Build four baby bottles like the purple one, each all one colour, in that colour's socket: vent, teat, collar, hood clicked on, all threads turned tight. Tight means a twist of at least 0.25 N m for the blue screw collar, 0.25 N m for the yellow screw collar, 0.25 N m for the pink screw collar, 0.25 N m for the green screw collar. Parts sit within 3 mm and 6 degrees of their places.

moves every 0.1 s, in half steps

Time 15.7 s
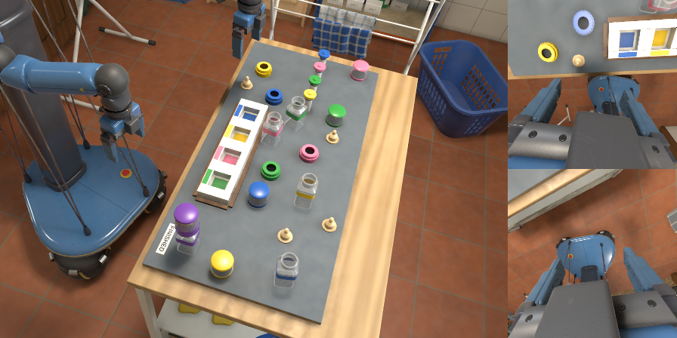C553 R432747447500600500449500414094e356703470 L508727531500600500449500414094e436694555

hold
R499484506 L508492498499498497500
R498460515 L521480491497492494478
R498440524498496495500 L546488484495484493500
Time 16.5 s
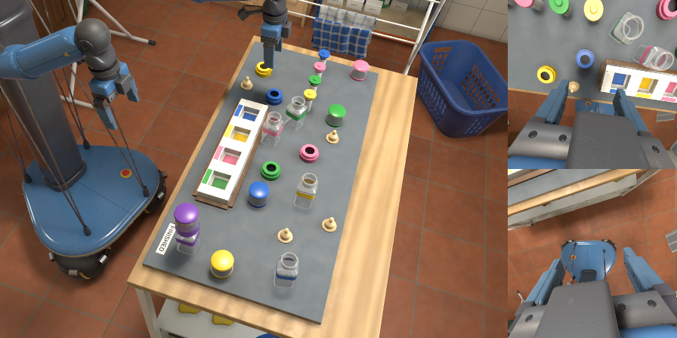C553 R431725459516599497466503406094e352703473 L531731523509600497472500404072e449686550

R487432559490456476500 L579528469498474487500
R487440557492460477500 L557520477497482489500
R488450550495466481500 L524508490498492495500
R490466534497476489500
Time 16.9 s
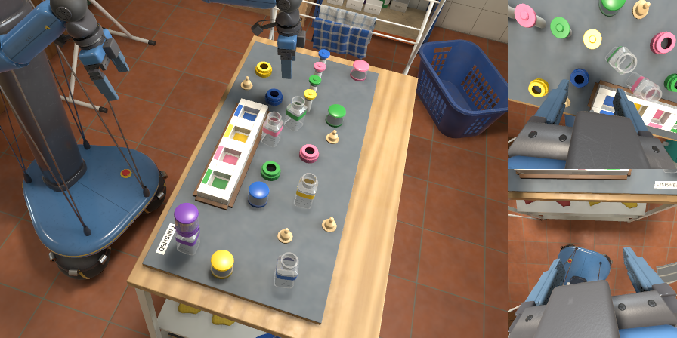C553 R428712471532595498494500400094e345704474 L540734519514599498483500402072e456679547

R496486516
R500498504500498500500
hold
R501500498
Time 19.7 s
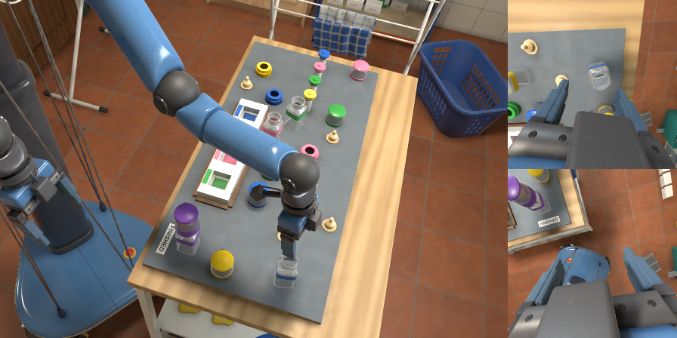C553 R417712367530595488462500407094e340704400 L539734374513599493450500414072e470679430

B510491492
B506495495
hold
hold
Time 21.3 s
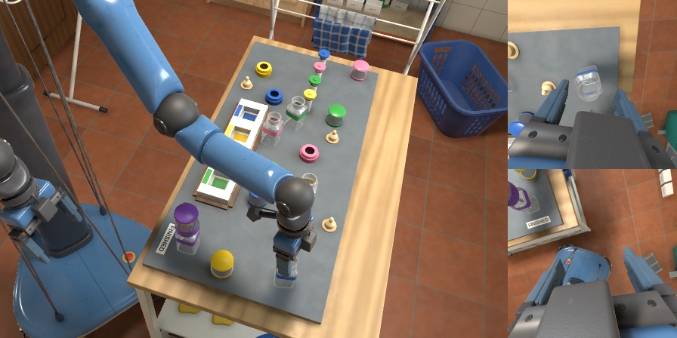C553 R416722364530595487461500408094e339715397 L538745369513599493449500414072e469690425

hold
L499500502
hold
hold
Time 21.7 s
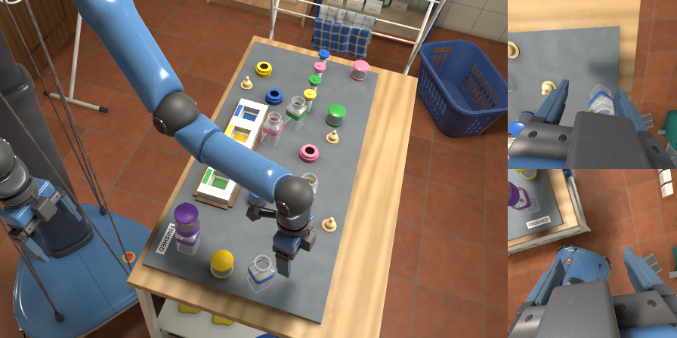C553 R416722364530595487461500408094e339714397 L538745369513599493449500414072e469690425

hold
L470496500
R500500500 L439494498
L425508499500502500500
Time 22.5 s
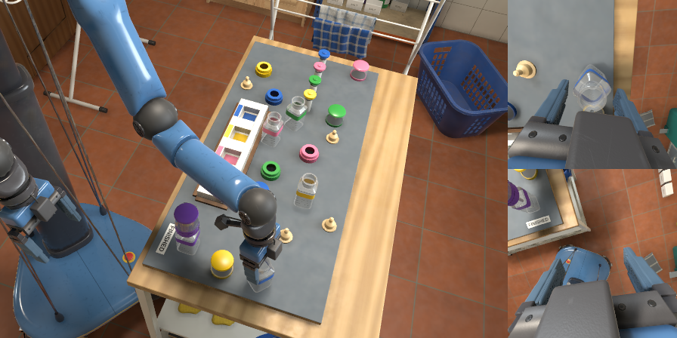C553 R416722364530595487461500408094e339714397 L522757369513599493448500415072e457699429

L503540499
L502518501
hold
hold
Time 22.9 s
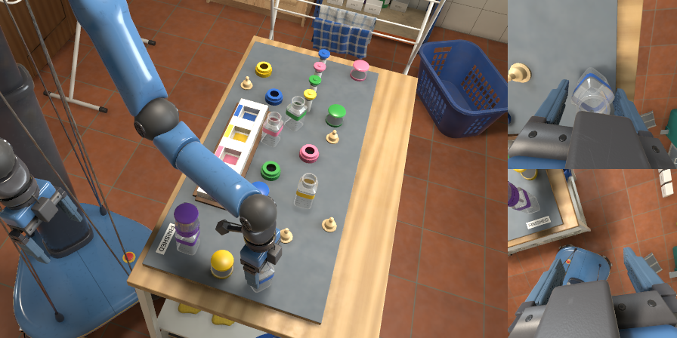C553 R416722364530595487461500408094e339714397 L522761369512599492448500415072e458699429

L498498499500500500469
L500500500
hold
hold
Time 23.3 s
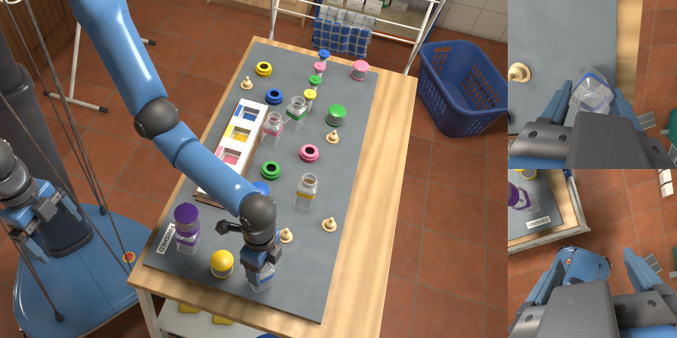C553 R416722364530595487461500408094e339714397 L522761369512599492448500415062e458699429

hold
hold
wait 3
L500500500498500499511
hold
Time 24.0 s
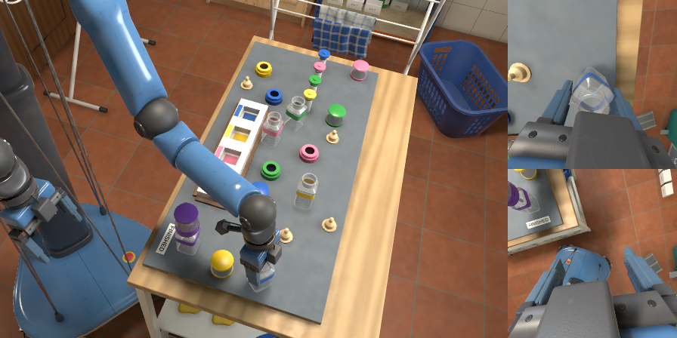C553 R416722364530595487461500408094e339714397 L522761369513599492448500415061e457699429

hold
hold
hold
hold
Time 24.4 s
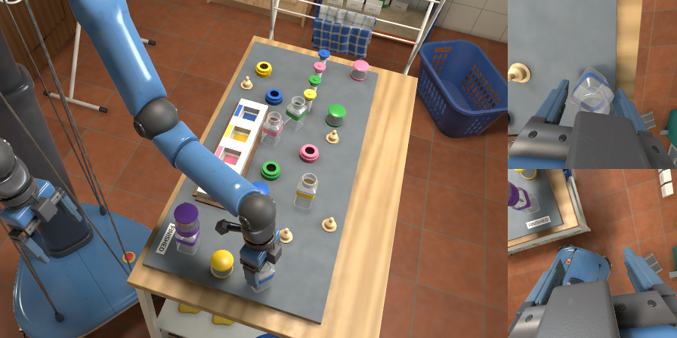C553 R416722364530595487461500408094e339714397 L522761369513599492448500415072e457700430

L500496500
L500478500
L500460500
L500446500500502500500
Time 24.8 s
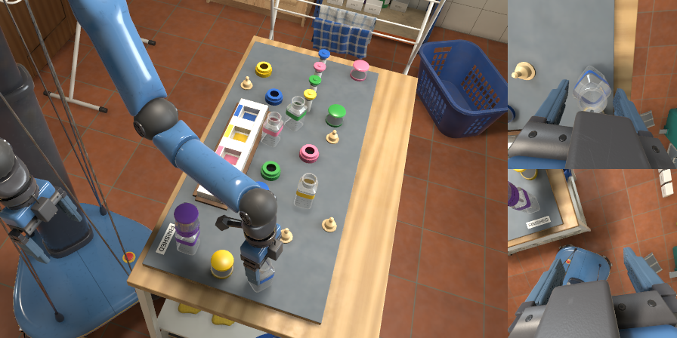C553 R416722364530595487461500408094e339714397 L522755369513599492448500415072e457700430

L500442500
L500452500
L500468500
L500484500
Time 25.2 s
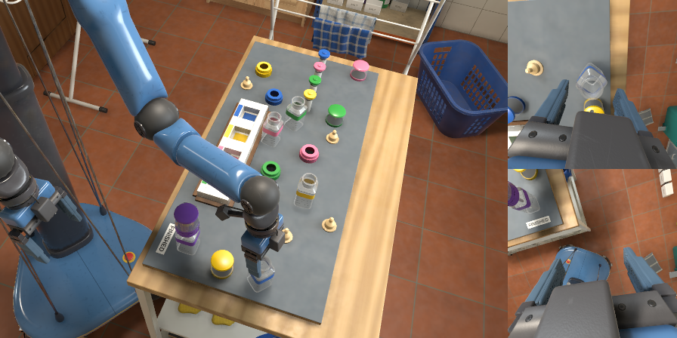C553 R416722364530595487461500408094e339714397 L522746369513599492447500415072e458699429

L500494500
hold
hold
L499524502504506505500
L498548503508512511500
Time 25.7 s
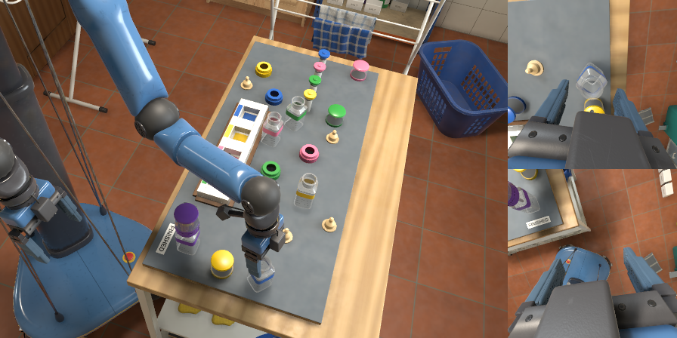C553 R416722364530595487461500408094e339714397 L522747369511599493446500416072e459699429

L499558502511516513500
L497560501511516513500
L497546501507514508500
L499528502504508505500
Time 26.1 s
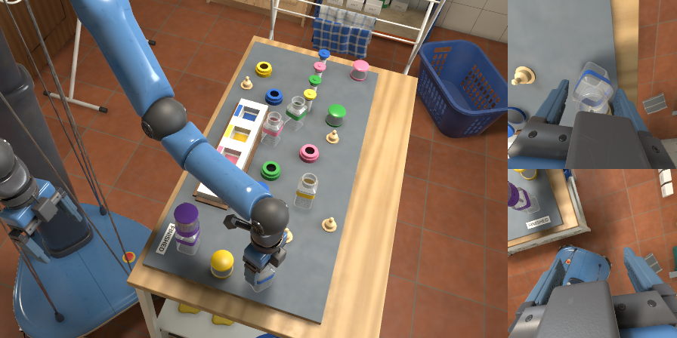C553 R416722364530595487461500408094e339714397 L522760369502600499436500423072e463694425

L497512501503504504500
hold
L500498500
L500500500500500500469
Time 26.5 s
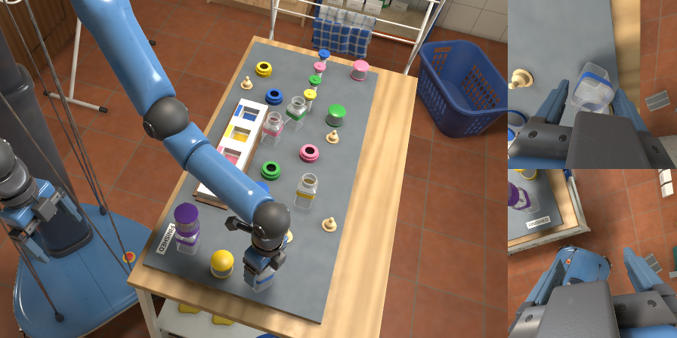C553 R416722364530595487461500408094e339714397 L521761369500600500435500424072e464693424

hold
hold
hold
hold
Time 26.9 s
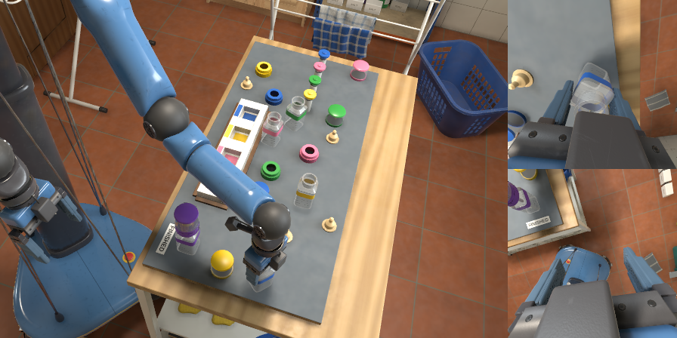C553 R416722364530595487461500408094e339714397 L522761369500600500435500424058e464693424

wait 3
L500498500
hold
L499498502
hold
hold
L500498500
hold
L500498500500500500514
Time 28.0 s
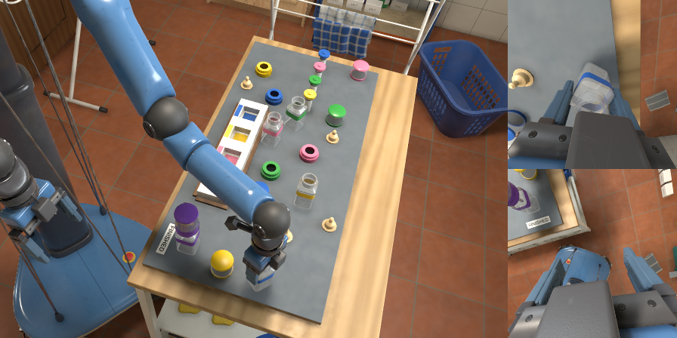C553 R416722364530595487461500408094e339714397 L521761369500600500435500424058e464693424

hold
hold
hold
L500496500
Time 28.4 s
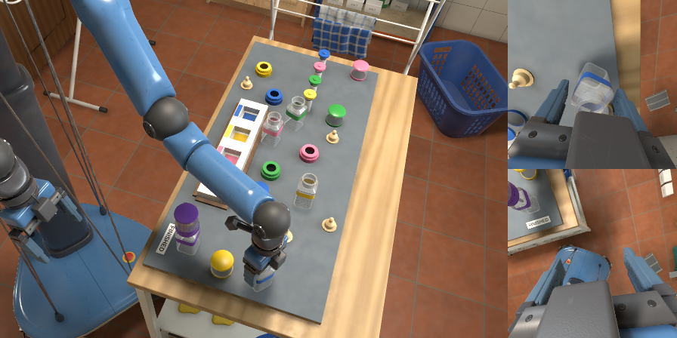C553 R416722364530595487461500408094e339714397 L521761369500600500435500424072e464693424

L499478502
L499460502
L499446502498500499500
L500440500
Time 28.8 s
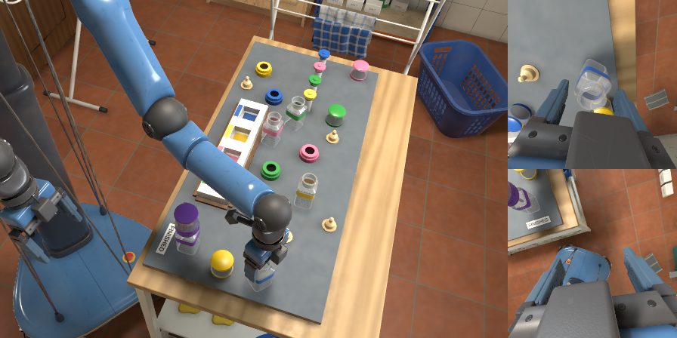C553 R416722364530595487461500408094e339714397 L521753370500600500435500424072e463694425

L500450500
L500466500
L500482500
hold
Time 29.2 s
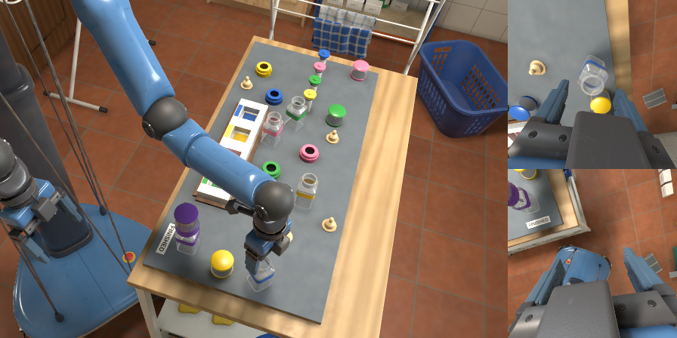C553 R416722364530595487461500408094e339714397 L521745370501600499435500424072e463694425

hold
hold
hold
L500524500500512500500
L500548500502524501500
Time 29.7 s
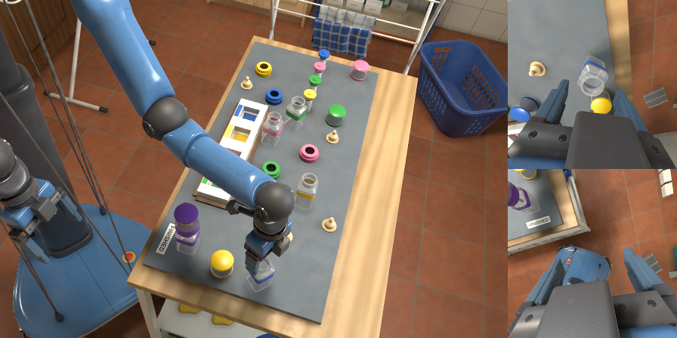C553 R416722364530595487461500408094e339714397 L521747370500600500432500427072e463694425

L500560500502530501500
L500558500500532500500
L500546500500526500500
L500528500498518499500
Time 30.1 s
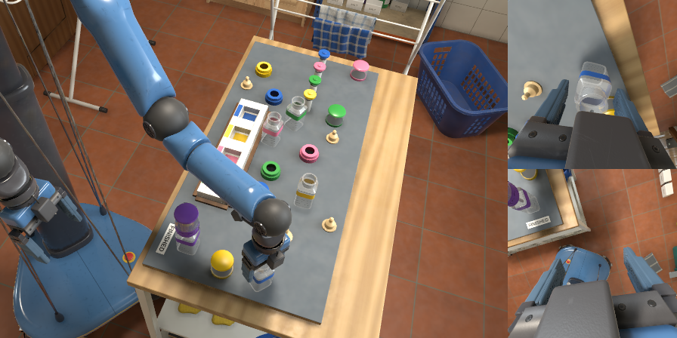C553 R416722364530595487461500408094e339714397 L522759370499600501418500443072e464693424

L497512501
hold
L500498500
L501500498500500500469
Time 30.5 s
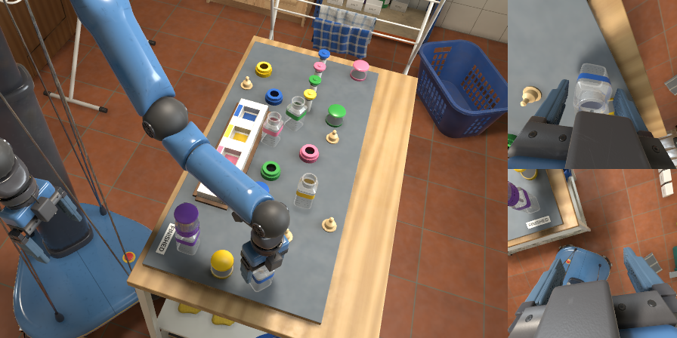C553 R416722364530595487461500408094e339714397 L521761370500600500416500446072e464694425

hold
L500498500
hold
hold
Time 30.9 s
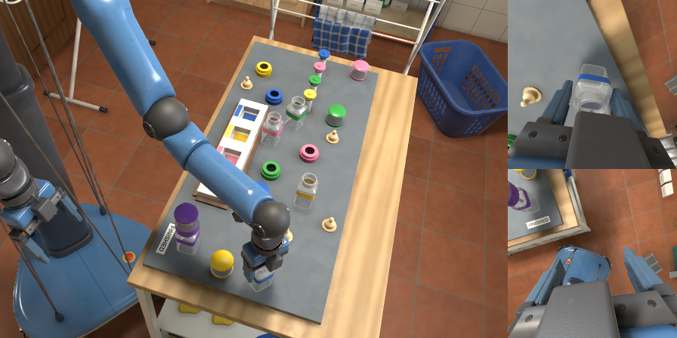C553 R416722364530595487461500408094e339714397 L521761369500600500416500446054e464694424

hold
hold
L500500500
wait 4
L500502500
hold
hold
L501472507
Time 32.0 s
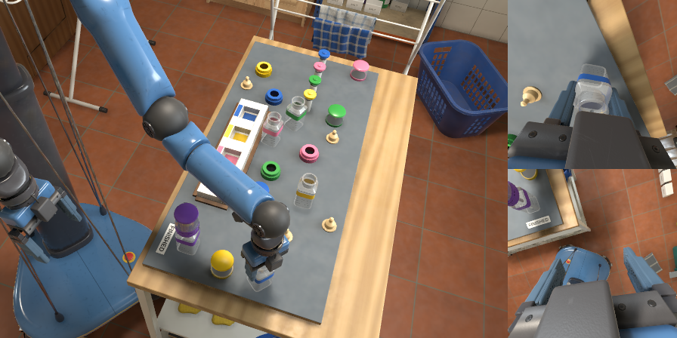C553 R416722364530595487461500408094e339714397 L521761370500600500416500446049e464693424

L500444521500498500500
L498442552500492500500
L494456584502488501500
L493468602502484501500
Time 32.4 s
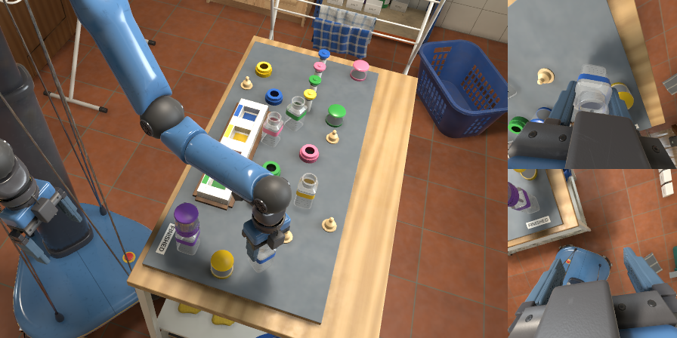C553 R416722364530595488461500408094e339714397 L521750380500600500418500442049e460699432

L495478607502484501500
L495484607502484501500
L494484604502484501500
L494484604500484500500
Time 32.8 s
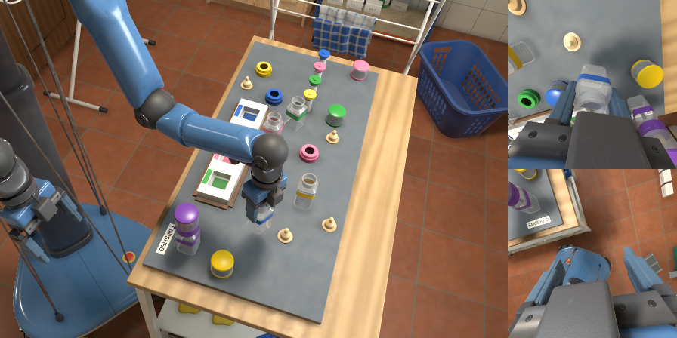C553 R416722364530595487461500408094e339714397 L520745403500600500426500433049e454706444

L493482606501482498500
L490482604498482495500
L488484603496484491500
L487484605497486489500
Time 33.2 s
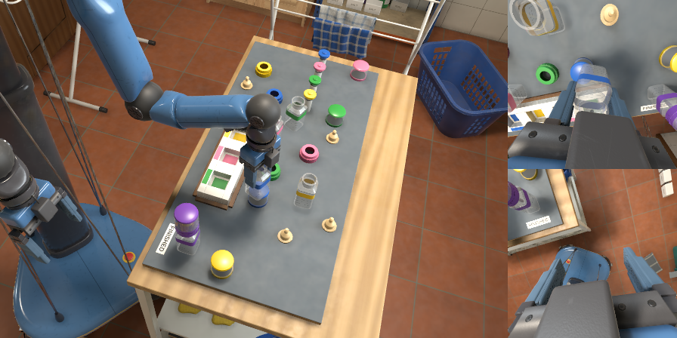C553 R416722364530595487461500408094e339714397 L518742423504600498434501425049e445711455

L488484603500484488500
L490484604500484491500
L490484604500484491500
L492482605502482492500
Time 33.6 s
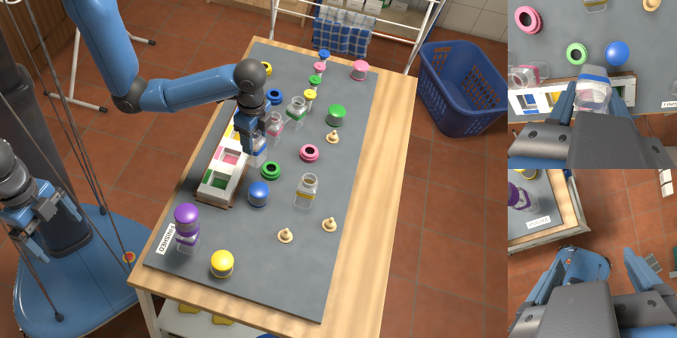C553 R416722364530595487461500408094e339714397 L515738450513599497445505416049e436713462

L492482605502482492500
L492484605504484493500
L492484605506484494500
L493482606506482494500
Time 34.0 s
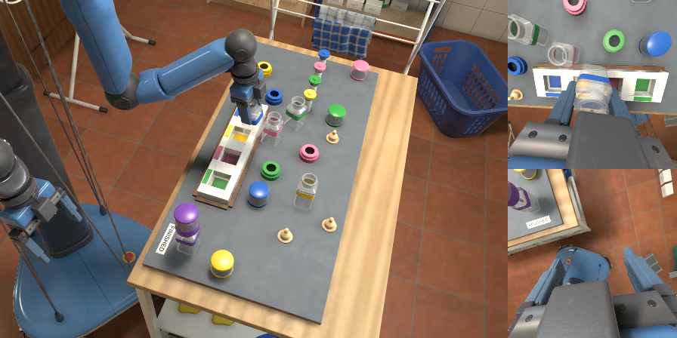C553 R416722364530595487461500408094e339714397 L513734470518598501455509411049e432714465

L493484606505482496500
L495490607505482498500
L499506600503484504500
L506542575497488517500
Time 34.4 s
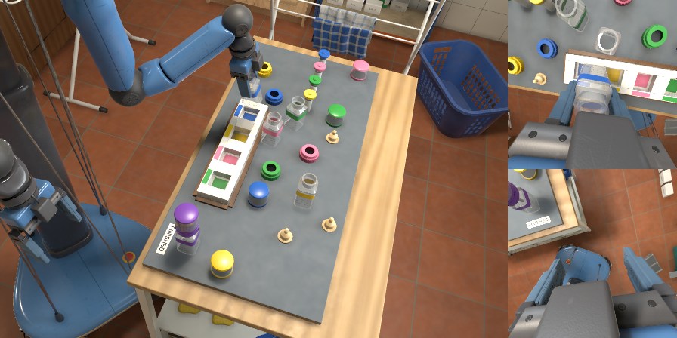C553 R416722364530595487461500408094e339714397 L512733496519598506469512406049e434713469

L513576546491492529500
L515580522493496526500
L509566508496500516500
L503538502498500508500
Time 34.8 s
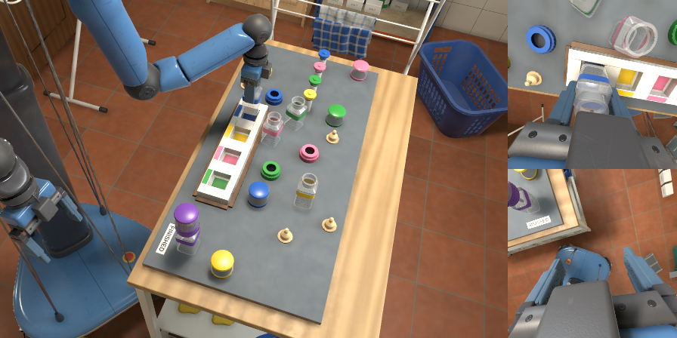C553 R416722364530595487461500408094e339714397 L514747502502600501471502404049e442712473

L500508500499500502500
hold
L498498499
L499502502
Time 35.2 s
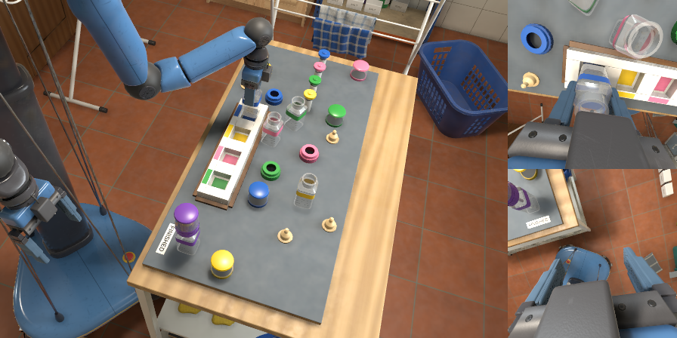C553 R416722364530595487461500408094e339714397 L514750502500600500471500404049e442712473

L497512505
L493522508500498500500
L494526506
L497526501
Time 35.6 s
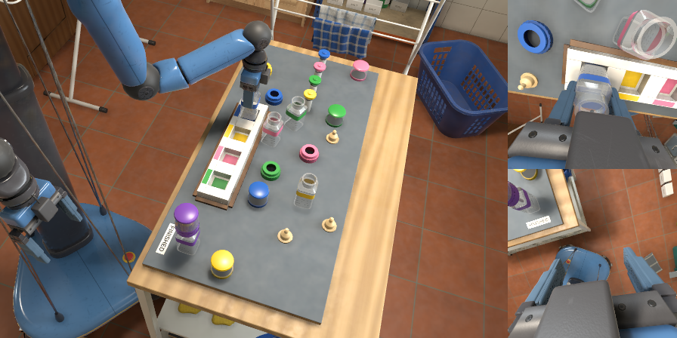C553 R416722364530595487461500408094e339714397 L513754503500600500472500404049e441712473

L498524499
L498522499
L500514500
hold
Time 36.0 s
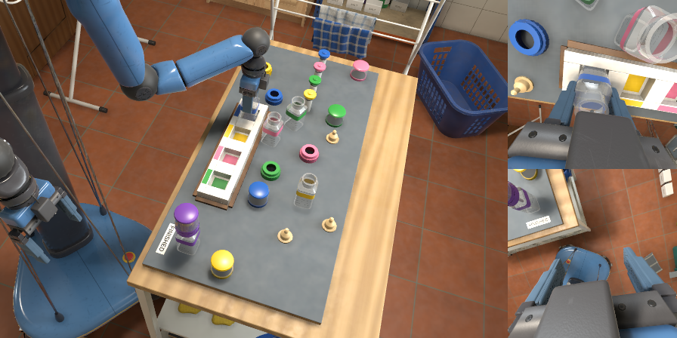C553 R416722364530595487461500408094e339714397 L513759503500600500472500404049e440712472

hold
L500500500
hold
hold
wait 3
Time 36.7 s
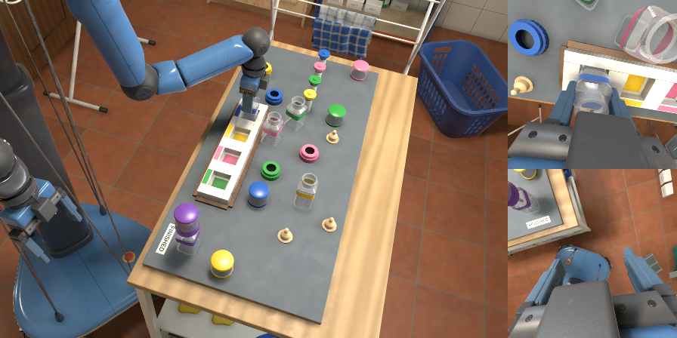C553 R416722364530595487461500408094e339714397 L513759503500600500472500404049e440712472

hold
hold
L500500500500500500516
hold
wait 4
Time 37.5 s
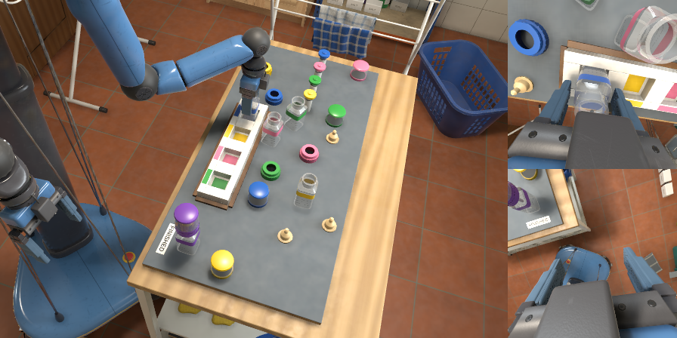C553 R416722364530595487461500408094e339714397 L513759503500600500472500404065e440712472

L500492500
L499470502
L503448502498496499500
L516438500498484499500
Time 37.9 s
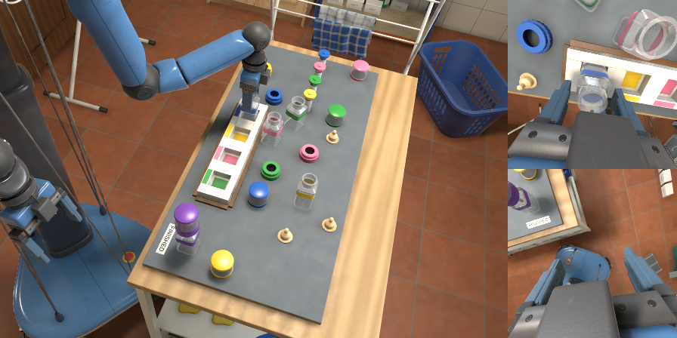C553 R416722364530595487461500408094e339714397 L513752503500600500473500404065e441712473

L531444499500470500507
L548466497500456500500
L559488496500446500500
L563496498500442500500
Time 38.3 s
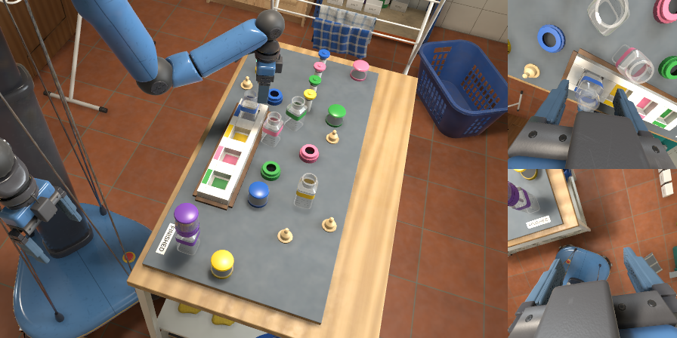C553 R416722364530595487461500408094e339714397 L523744503501600500504500400072e451709476

L564496497500442500500
L564496497500442500500
L563494498500442500500
L561494497500442500500
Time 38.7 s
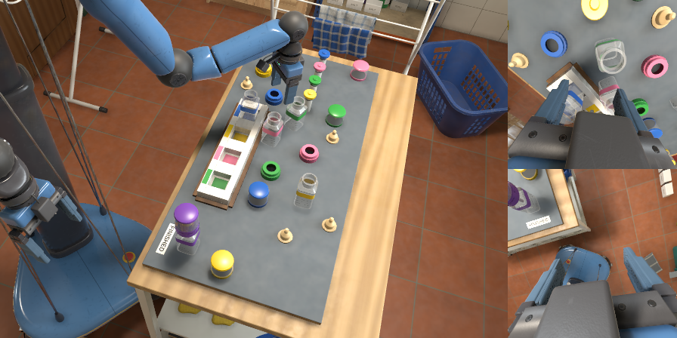C553 R416722364530595487461500408094e339714397 L537744502500600500548500412072e463703478

L559498496501444498500
L548510497501454498500
L535516499500466500500
L519510499498482499500
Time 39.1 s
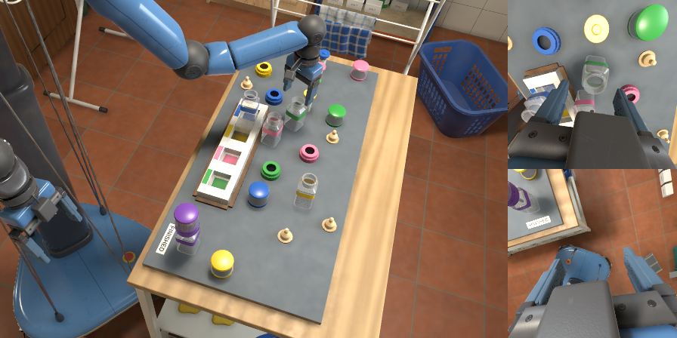C553 R416722364530595487461500408094e339714397 L548745502499600500575501434072e472698479

L504502500499494497500
hold
hold
hold
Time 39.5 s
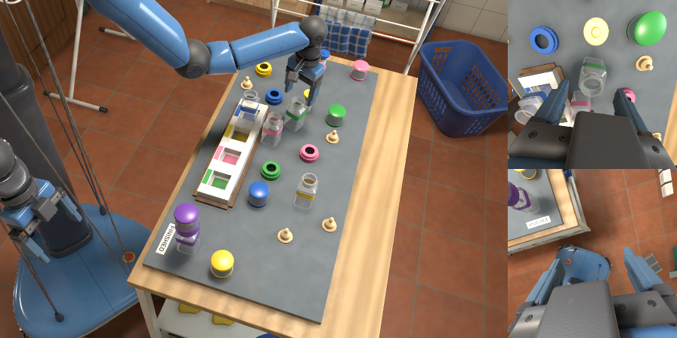C553 R416722364530595487461500408094e339714397 L549746502501600500577500436072e472697479

L500504500
L500524500500502500500
L498544499
L498554499501502503500
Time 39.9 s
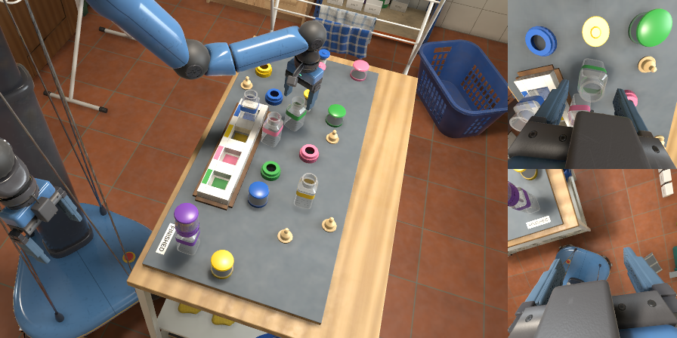C553 R416722364530595487461500408094e339714397 L549751502500600500577500436072e472698479

L498556499
L500544500500502500500
L500526500
L500510500
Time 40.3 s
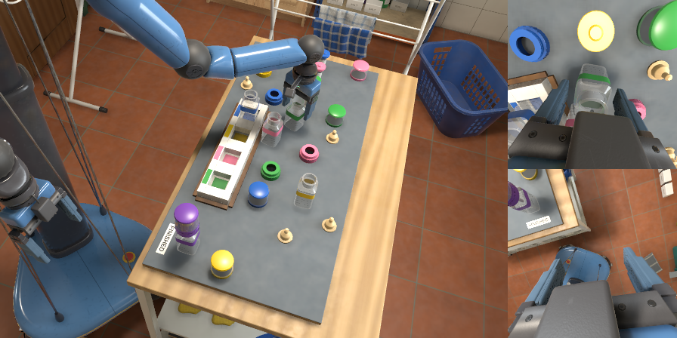C553 R416722364530595487461500408094e339714397 L549760502499600500576501435072e472698479

hold
hold
L500500500501502498469
hold
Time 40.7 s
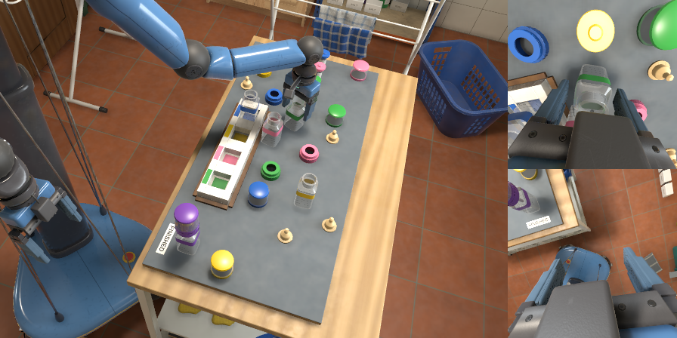C553 R416722364530595487461500408094e339714397 L549761502500600500575500434072e472698479

L498500499500500500500
hold
hold
hold
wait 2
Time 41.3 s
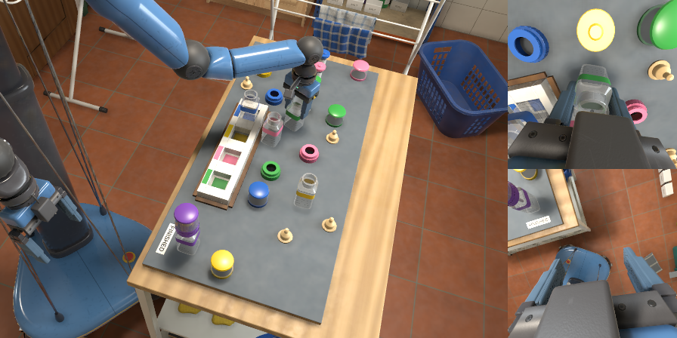C553 R416722364530595487461500408094e339714397 L549761502500600500575500434049e472698479

L500466500
L500432500
L500408500497498501500
L500398500
